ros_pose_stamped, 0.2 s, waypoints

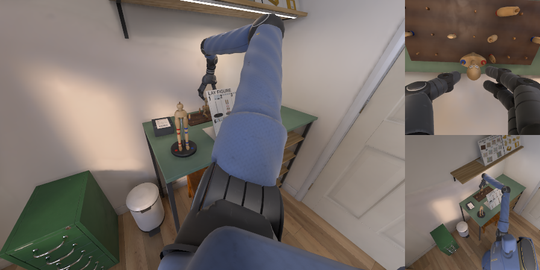R 383 -1123 142, 16 -12 -98, 68 73 2, 45, tips 0 -35 176, 15 33 178, -15 33 178. Base. Head -72 32. Camera 80 -95 460, 26 -80 -54, -95 -31 0
pose: {position: {x: 0.3831, y: -1.1234, z: 0.1422}, orientation: {x: 0.366, y: 0.925, z: -0.025, w: 0.097}}
gripper: {position: 0.0452}
thumb: {thumb_x: 0.0000, thumb_y: -0.0346, thumb_z: 0.1765}
index: {index_x: 0.0152, index_y: 0.0332, index_z: 0.1777}
middle: {middle_x: -0.0152, middle_y: 0.0330, middle_z: 0.1777}
base: {forward: 0.0000, left: 0.0000, turn_left: 0.000}
head: {pan: -1.253, tilt: 0.558}

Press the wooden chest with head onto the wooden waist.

pose: {position: {x: 0.3832, y: -1.1239, z: 0.1555}, orientation: {x: 0.258, y: 0.960, z: -0.024, w: 0.106}}
gripper: {position: 0.0461}
thumb: {thumb_x: 0.0000, thumb_y: -0.0353, thumb_z: 0.1757}
index: {index_x: 0.0152, index_y: 0.0333, index_z: 0.1777}
middle: {middle_x: -0.0152, middle_y: 0.0331, middle_z: 0.1777}
